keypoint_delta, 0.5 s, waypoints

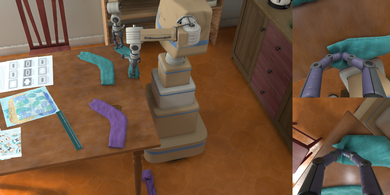R -183 1478 1936, 0 100 1, 76 0 -65, 1, tips 0 -7 147, 0 11 147. L -67 1483 1653, -7 100 2, 13 -1 99, 0, tips 0 9 142, 0 -6 141. Base. Camera 2265, 1 72 70, 100 -1 0

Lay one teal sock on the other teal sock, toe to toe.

R502498498506500498499500504t500535476i500456467 L501497502500499501500499501t500477487i500532479 B500500500
